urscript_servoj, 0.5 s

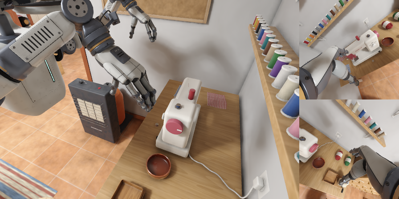R joints 106 18 -71 78 -112 97 -125, 530 -36 511, 0 0 -100, 100 0 0, 96, tips 15 -12 123, 21 106 124, 4 106 125, -13 107 122, -28 104 102. L joints 8 92 38 103 94 -98 14, 357 394 521, 0 0 -100, -100 0 0, 96, tips 15 12 123, 21 -106 124, 4 -106 125, -13 -107 122, -28 -104 102. Torso joints 667. Camera 703 -331 774, -29 72 -63, 92 39 2
servoj([1.8541, 0.3200, -1.2354, 1.3619, -1.9551, 1.6986, -2.1830]) # right
rq_move(0) # right
set_thumb([0.015, -0.012, 0.123]) # right
set_index([0.021, 0.106, 0.124]) # right
set_middle([0.004, 0.106, 0.125]) # right
set_ring([-0.013, 0.107, 0.122]) # right
set_little([-0.028, 0.104, 0.102]) # right
servoj([0.1461, 1.6098, 0.6550, 1.7982, 1.6388, -1.7131, 0.2530]) # left
rq_move(0) # left
set_thumb([0.015, 0.012, 0.123]) # left
set_index([0.021, -0.106, 0.124]) # left
set_middle([0.004, -0.106, 0.125]) # left
set_ring([-0.013, -0.107, 0.122]) # left
set_little([-0.028, -0.104, 0.102]) # left
set_torso([0.667])

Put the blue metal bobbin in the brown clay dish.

servoj([1.8570, 0.3199, -1.2383, 1.3619, -1.9514, 1.6984, -2.1813]) # right
servoj([0.1261, 1.6073, 0.6772, 1.7994, 1.6383, -1.7161, 0.2535]) # left
set_torso([0.613])
